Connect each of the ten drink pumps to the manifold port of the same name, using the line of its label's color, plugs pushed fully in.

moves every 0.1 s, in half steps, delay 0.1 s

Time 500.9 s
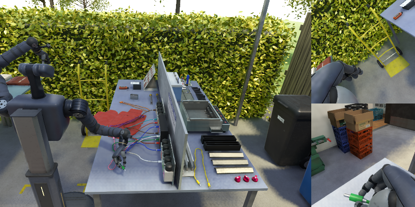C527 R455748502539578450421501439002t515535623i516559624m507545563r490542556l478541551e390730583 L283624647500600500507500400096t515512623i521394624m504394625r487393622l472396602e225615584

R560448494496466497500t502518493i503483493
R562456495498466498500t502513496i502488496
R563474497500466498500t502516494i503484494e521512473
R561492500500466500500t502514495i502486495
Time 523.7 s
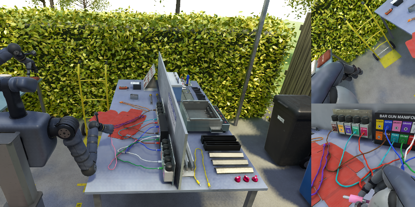C527 R414741595485577562597500523001t515535624i516558625m507545562r490542556l478541551e405741488 L287624590500600500506500400096t515512623i521394624m504394625r487393622l472396602e229616527

R551444474500524500500t506532484i505469483e495496530
R566458471500532500500t507529487i505473486e489498527
R574466470500536500500t506524490i504477489
R576466473500536500500t506527488i505474487
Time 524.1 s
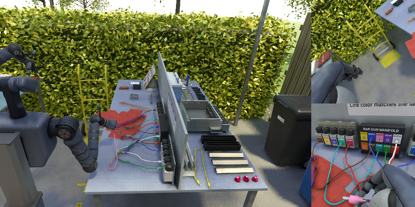C527 R423726590494577563600500509000t514536623i516557625m507545562r490543556l478542551e404741495 L287624590500600500506500400096t515512623i521394624m504394625r487393622l472396602e229616527

R574468472498536500500t506531485i506472485
R572468472498538500500t506528487i505474487
R572470470500538498500t506524490i504477490e504490535
R569474465500536498500t505517494i503485494l500500499e481494537
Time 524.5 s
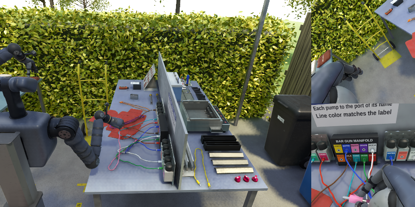C527 R443718582514578562597501478000t514536623i516557625m507545562r490543556l478542551e406738502 L287624590500600500506500400096t515512623i521394624m504394625r487393622l472396602e229616527

R561486454500536500500t505516494e479498525
R551500438500538500500t504519492i503482492e494502499
R547508427498538500500t503523491i503478490e503504482
R548512425498536500500t502515495i502485494e504504478
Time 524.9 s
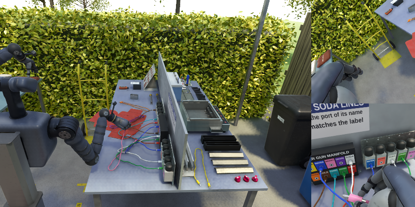C527 R457715572531577556587501451001t517535624i516558625m507545562r490543556l478542550e404738506 L286624590500600500506500400096t515512623i521394624m504394625r487393622l472396602e229616527

R549512427500536500500t501514496i502486495e506504479
R547512429500536500500t502514495l500500501e507504483
R547510429500536500500i502487495e509502485
R547510429500536500500t503517494i503485494e494502499
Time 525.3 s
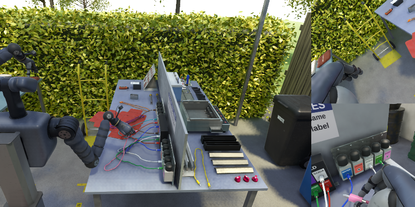C527 R469717555544577545571501429001t516535624i516558625m507545562r490543556l478542550e405739502 L287624590500600500506500400096t515512623i521394624m504394625r487393622l472396602e229616527

R547510427498536500500t502516494l501500500e484502509
R545512429498536500500e495500503
R541518428500534500500t503519493i503481492e504502490
R535530427500532500500t502518493i502483493e501506480
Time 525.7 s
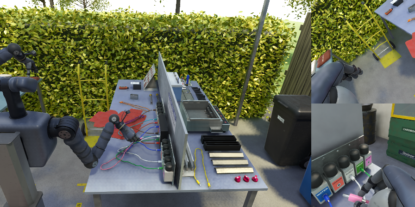C527 R480720539555578531549501413001t516535624i517558625m507545562r489543556l478542551e404739502 L287624590500600500506500400096t515512623i521394624m504394625r487393622l472396602e229616527

R527536426498530500500t502514495i501486495e495508473
R526538423498526500500e491508468
R524538423500524500500e489508468
R523540425500522500500e491506468
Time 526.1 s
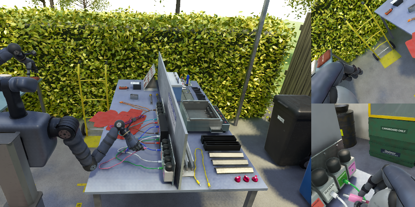C527 R486726524560578519530500405001t516535624i516558625m507545562r489543556l478542551e403741496 L287624590500600500506500400096t515512623i521394624m504394625r487393622l472396602e229616527

R525540425500522500500t502518494i502482493e493506470
R525540425500522500500t502514495i502486494e497504473
R530544432500518500500
R538550444498516500500t502516494i503484494
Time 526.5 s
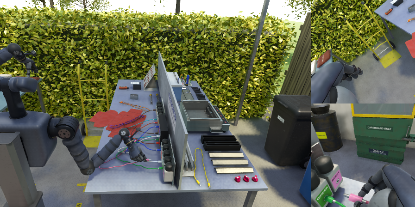C527 R492735506563578509513501401001t516535624i516558625m507545562r489543556l478542551e402742489 L287624590500600500506500400096t515512623i521394624m504394625r487393622l472396602e229616527

R542556455500512502500
R547558462499504506500t502520492i503481492
R550548472499500508500t502523491i504478490
R549530484501500506500t503526489i505475488e539490495
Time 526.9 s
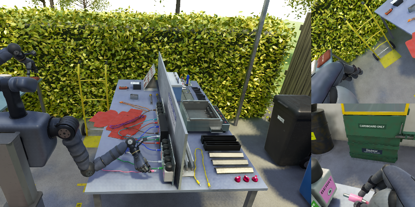C527 R501747494562578502503500400001t516535624i516558625m507545562r489543556l478542551e404741486 L287624590500600500506500400096t515512623i521394624m504394625r487393622l472396602e229616527

R538514494t503529487i506472486
R516502499t504532484i507470483
Rt503529487i506472486
R498498502t502521491i504480491m500501500
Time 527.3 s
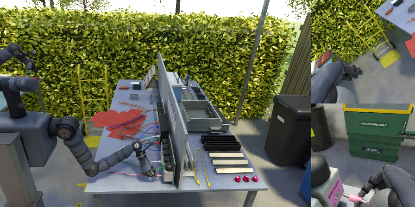C527 R510753491559581502503501400000t516536624i516557625m507545562r489543556l478542551e410740486 L287624590500600500506500400096t515512623i521394624m504394625r487393622l472396602e229616527

Rt501513495i502487495r500500499
Rt501514495
hold
hold
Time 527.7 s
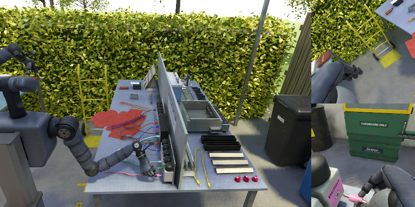C527 R510753491559580502503501400001t516535624i516557625m507546562r490543555l478542550e410740486 L287624590500600500506500400096t515512623i521394624m504394625r487393622l472396602e229616527

hold
hold
R510502500500494502500
R518502501497490504500
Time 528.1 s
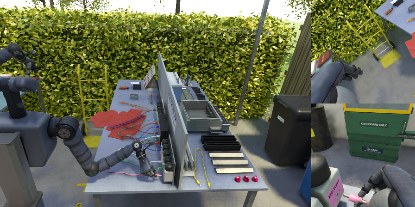C527 R510753491559581503504501400001t516535624i516557625m507546562r490543555l478542550e410740486 L287624590500600500506500400096t515512623i521394624m504394625r487393622l472396602e229616527

R512500500498492502500
R504500501
hold
hold
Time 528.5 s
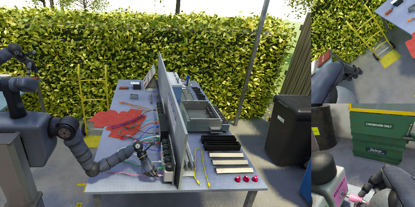C527 R513754492558581504508500400001t516535624i516557625m507546562r490543555l478542550e412739485 L287624590500600500506500400096t515512623i521394624m504394625r487393622l472396602e229616527

hold
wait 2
R502498498500498500500
R504498499502498500500
R508498499502498500500
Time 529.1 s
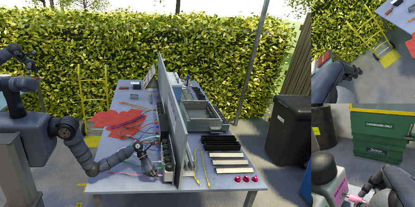C527 R513754492558581505509500400001t516535624i516557625m507546562r490543555l478542550e412739485 L287624590500600500506500400096t515512623i521394624m504394625r487393622l472396602e229616527

R512498500
R516500503
R517500505
Rt502518493i503483493r500500501
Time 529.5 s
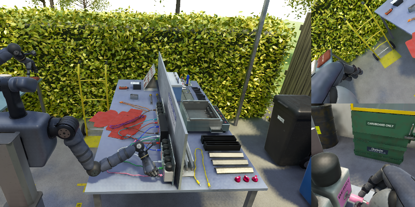C527 R515753492557582506509500400001t515535624i516558625m507546562r490543555l478542550e413739485 L286624590500600500506500400096t515512623i521394624m504394625r487393622l472396602e229616527

R512500502t503521491i504480491
Rt502524489i504477489
Rt503527488i504473487
Rt503528486i502470484
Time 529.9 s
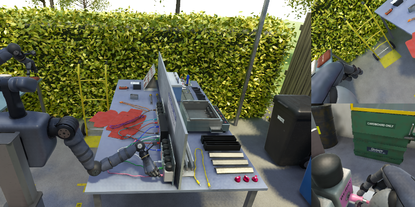C527 R516753492557582505509500400000t515537623i519558625m507546562r490543556l478542551e415738486 L286624590500600500506500400096t515512623i521394624m504394625r487393622l472396602e229616527

Rt504530485i503469483
Rt504524489i503475488
R501502504500504500500t502509497i502490497
R499504504500508500500t500499500i501501500
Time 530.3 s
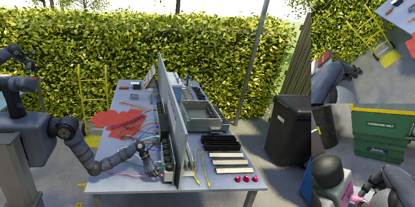C527 R516753492558582505509500400000t514537623i517558625m507546562r490543556l478542551e415738486 L286624590500600500506500400096t515512623i521394624m504394625r487393622l472396602e229616527

R497506504500508500500t500498500
R495506503500510500500t500499500
hold
hold
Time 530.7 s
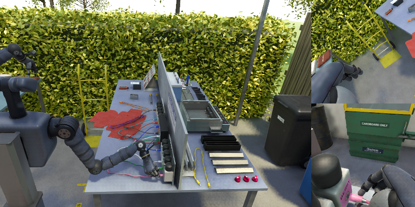C527 R516754492558581501502500400003t515535623i518560625m507546562r490543556l478542551e415738488 L287624590500600500506500400096t515512623i521394624m504394625r487393622l472396602e229616527

hold
Rt501508498i499491497m499498511r500497509l501497508
Rt503520493i502479491m499498508r500497507l501498506
Rt504531485i505468483m500499504r500499503l501499503
Rm500500497r500500497l501501498
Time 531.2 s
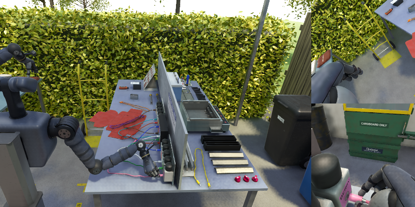C527 R516754492558581501501500400000t515536623i517559625m506543570r490540562l479539556e415738488 L287624590500600500506500400096t515512623i521394624m504394625r487393622l472396602e229616527

hold
Rm500500497r500501497l500500498
R500502502500504500500t504529486m500500497r500501497l500500498
R501502504500514500500m500500497
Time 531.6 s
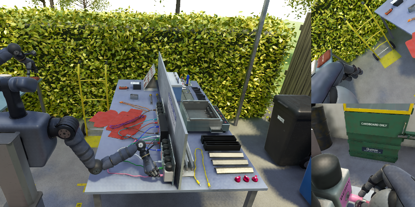C527 R516754492558581501501500400000t515538623i516558624m506544567r490541560l479540554e415738488 L287624590500600500506500400096t515512623i521394624m504394625r487393622l472396602e229616527

R505502507500520500500
R513502508500520500500m500501498r500501498l500501499
R518502511500518500500
R526502513502516500500
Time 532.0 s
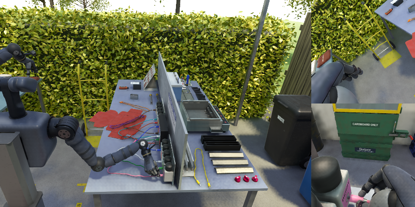C527 R516753492558581495491500400000t513538623i516558624m506544564r490541557l479540552e419736493 L286624590500600500506500400096t515512623i521394624m504394625r487393622l472396602e229616527

R532504516502510500500
R532504516500504498500
R532506514
hold
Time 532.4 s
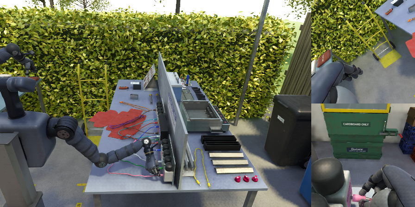C527 R518753494556582488479500402000t509543621i515561625m506545563r490542556l478541552e423733498 L285624590501600500506500400096t515512623i521394624m504394625r487393622l472396602e229616527

hold
R529508509
R531508509
R531508509
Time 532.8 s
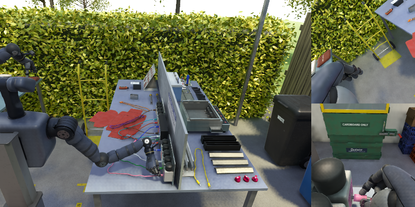C527 R518753494556582487478499402000t508544620i515562625m506545563r490542556l478541552e424732498 L285624590501600500506500400096t515512623i521394624m504394625r487393622l472396602e229616527

Rt511522489r500501499l500501499
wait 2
R531510509
R533510508
hold
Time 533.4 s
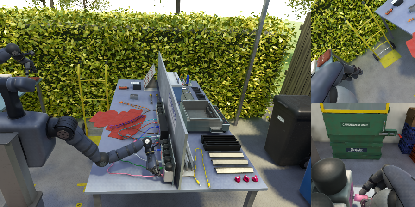C527 R518753494556582487478499402000t506545620i515562625m506545563r490543555l478542551e424732499 L285624590501600500506500400096t515512623i521394624m504394625r487393622l472396602e229616527

hold
hold
R533510508
R535510508
R535510508
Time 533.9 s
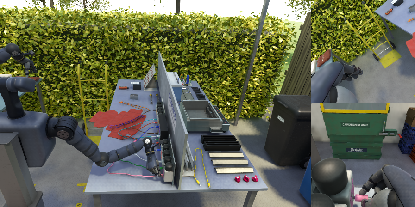C527 R519753494556582487478499402000t505545620i515562625m506545563r490543555l478542551e425732499 L284624590501600500506500400096t515512623i521394624m504394625r487393622l472396602e229616527

hold
R533512508
hold
R531512507t510515494i505473489
R524512504500486498500t504505498i502490497
R512512500500480498500t500499500i500501500e483516471
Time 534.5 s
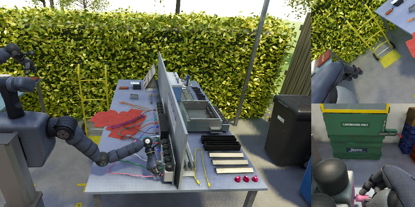C527 R519753494556582488479500402000t504545619i515562625m506545563r490543555l478542551e425731499 L285624590501600500506500400096t515512623i521394624m504394625r487393622l472396602e229616527

R503512496502478498500t501498500i500501500
R492512490502478498500t501499500
R484510489500478500500
R480508488500482500500
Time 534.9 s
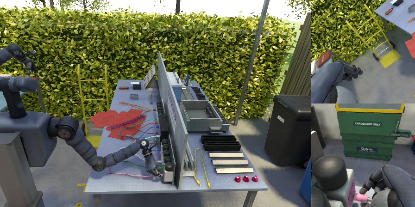C527 R518753493558581497495501400000t506541620i515565626m506545563r490543555l478542551e420736493 L287624590500600500506500400096t515512623i521394624m504394625r487393622l472396602e229616527

R485504491500490500500t508495503i500496499m500499511r500497510l501497509
Rt510499502i501492498m500499509r500497508l501497507
Rt509490504i500498500m500500510r500498509l501498508
Rt509491503l500499502
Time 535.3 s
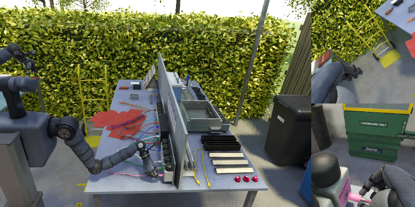C527 R515754492558582501501500400000t510537622i516561625m507543571r490540563l479539557e415738489 L286624590500600500506500400096t515512623i521394624m504394625r487393622l472396602e229616527

Rt509491503l500500502
Rt503498501i500497500
Rt498502499i500495500
Rt497504499
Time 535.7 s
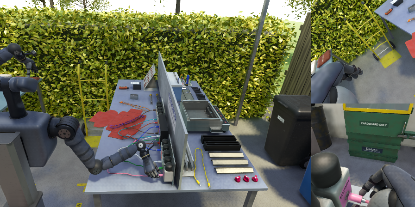C527 R516754492558581501501500400008t518529625i515561625m507544574r490540566l478539560e415738488 L287624590500600500506500400096t515512623i521394624m504394625r487393622l472396602e229616527

Rt498504499i500499500
Rt500515496i502488495m500500498r500500499l500500499
Rt502527489i505476488m500500497r500500497l501500497
Rt504534484i507468482
